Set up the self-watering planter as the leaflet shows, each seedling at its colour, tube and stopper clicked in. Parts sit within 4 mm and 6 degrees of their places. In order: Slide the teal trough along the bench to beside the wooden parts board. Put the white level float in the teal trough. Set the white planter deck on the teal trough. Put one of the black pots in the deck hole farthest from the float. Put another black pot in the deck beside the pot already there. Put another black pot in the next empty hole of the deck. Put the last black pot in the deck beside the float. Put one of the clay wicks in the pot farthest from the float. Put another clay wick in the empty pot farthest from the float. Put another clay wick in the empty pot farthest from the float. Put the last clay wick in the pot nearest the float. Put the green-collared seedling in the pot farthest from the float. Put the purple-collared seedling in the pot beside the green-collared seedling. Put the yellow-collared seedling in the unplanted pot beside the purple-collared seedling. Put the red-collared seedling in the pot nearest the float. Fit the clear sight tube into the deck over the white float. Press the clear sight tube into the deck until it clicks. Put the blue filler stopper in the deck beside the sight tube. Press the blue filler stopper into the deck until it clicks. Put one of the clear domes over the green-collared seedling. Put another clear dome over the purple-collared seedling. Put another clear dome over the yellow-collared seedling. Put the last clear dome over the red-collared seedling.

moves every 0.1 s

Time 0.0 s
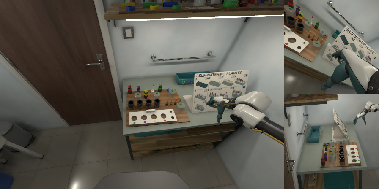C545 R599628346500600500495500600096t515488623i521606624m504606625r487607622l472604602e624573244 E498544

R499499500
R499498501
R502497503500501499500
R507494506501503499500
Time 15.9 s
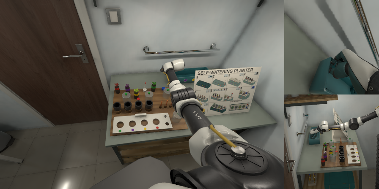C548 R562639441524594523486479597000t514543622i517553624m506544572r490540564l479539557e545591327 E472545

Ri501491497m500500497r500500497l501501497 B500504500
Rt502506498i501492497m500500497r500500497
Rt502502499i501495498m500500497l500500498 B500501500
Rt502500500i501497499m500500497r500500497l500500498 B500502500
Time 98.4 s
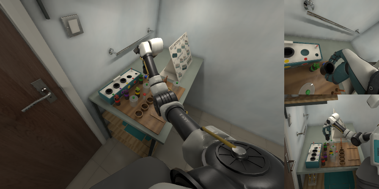C548 R507612423500600502477498597041t515517624i524574625m506573625r490542556l478542551e525592325 E472545

R488498521502500500500r500502499
R495499510
hold
hold
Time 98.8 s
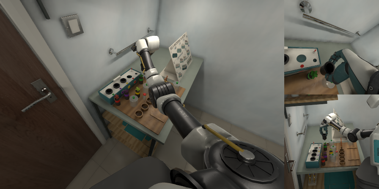C548 R504612429500600503477497597041t515517624i524574625m506573625r490543556l478542551e521585328 E472545

hold
hold
hold
hold
B502504500
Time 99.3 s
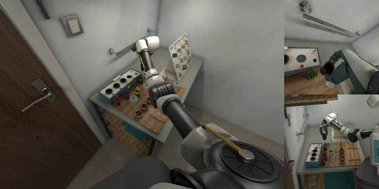C548 R504612429500600504477496597041t515517624i524574625m506573625r490543556l478542551e521585328 E472545

B507515500
B513530499
R494497498 B519543499
B521548499
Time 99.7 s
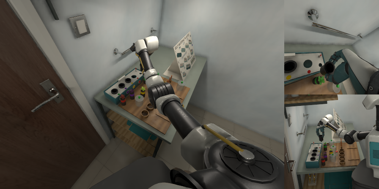C548 R502612429499600504477496597041t515517624i524574625m506573625r490543556l478542551e521585328 E472545

B521547499
B517538499
B510524499
hold
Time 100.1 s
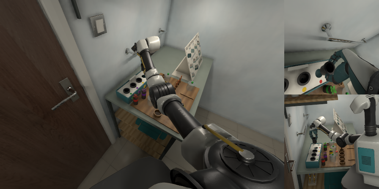C548 R505612429500600504477496597041t515517624i524574625m506573625r490543556l478542551e525586328 E472545

hold
hold
hold
hold
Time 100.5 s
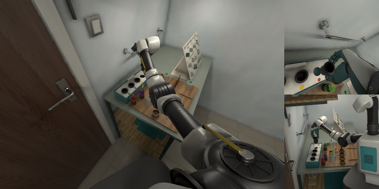C548 R504612429499600504477496597041t515517624i524574625m506573625r490543556l478542551e520585328 E472545

hold
hold
Rt502518497i498490498m500490498
hold
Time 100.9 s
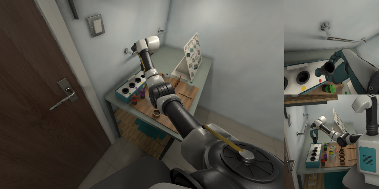C548 R504612429500600504477496597042t515517624i524574625m506573625r490543556l478542551e521585328 E472545

hold
hold
hold
hold
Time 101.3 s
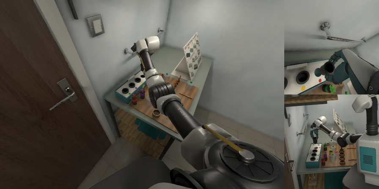C548 R504612429500600504477496597042t516517624i524574625m506573626r490543556l478542551e521585328 E472545

hold
R499505498
R499513499500500499500
R498519499499500499500
R498517499
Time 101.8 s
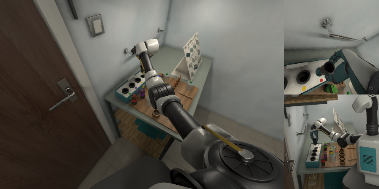C548 R503617429500600503477497597042t516517624i524574625m506573626r490543556l478542551e521586327 E472545

R499515499
R500514498
R500514498
R500517498
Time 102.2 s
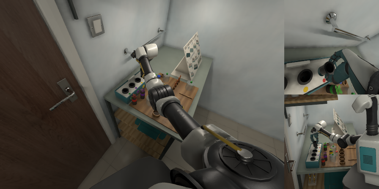C548 R503623429500600503477497597042t516517624i524574625m506573626r490543556l478542551e521588326 E472545

R500522498
R500524498
R500524498
R500518498t500519496
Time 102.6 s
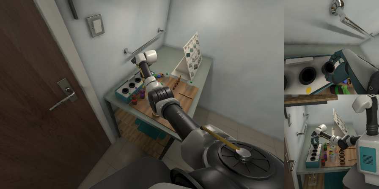C548 R503633429500600503477497597042t516517624i524574625m506573626r490543556l478542551e521590326 E472545

R500511498
hold
hold
hold
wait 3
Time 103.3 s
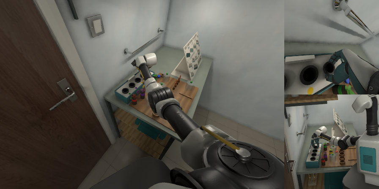C548 R503636430500600503477497597042t515517624i524574625m506573626r490543556l478542551e521590325 E472545

Rt500509499i499495500m500495499
R500499498t501500500i500499500m500499500
Rt500498500i500502500m500502500
R500498498t500496500i500504500m500504500
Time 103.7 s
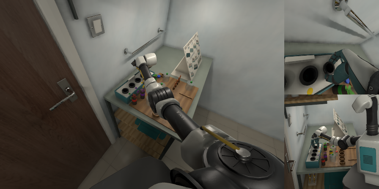C548 R503636430500600503477497597045t515515624i524575626m506574626r490543556l478542551e521590325 E472545

R500494498t500492500i500510500m500512500r500499502l500499501
R499488498t500491500m500511499r500496503l500500503
R499485498t500496500m500506499r500499505l500499504
R500485498t500501500i500501500r500499504
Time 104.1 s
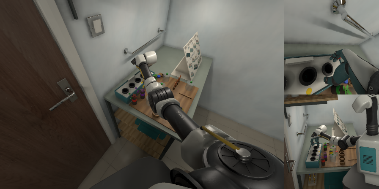C548 R503633429500600503477497597062t515507624i524584626m506585625r490541560l478541554e521590325 E472545

Rr500501505l501498505
R500494498r500499505
hold
Rr500500502l500500502
Rr500500501l500500501
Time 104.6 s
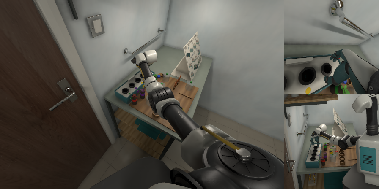C548 R503631429500600503477497597060t515510624i524584626m506584625r490540566l478539559e521590325 E472545

Ri500501500m500499500
Rt500495501i498507501m500489497
Rt500487500i495515500m499468479
Rt500482499i494518498m500462461
Rt500484498i493514497m501474456
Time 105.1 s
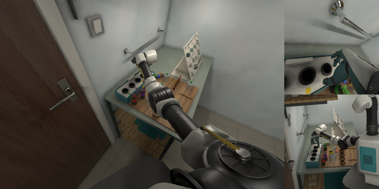C548 R503631429500600503477497597063t515498625i520598626m505553604r490540566l478539559e521590325 E472545

Rt500490498m501490474
Rm501497490
Rm500500495
hold
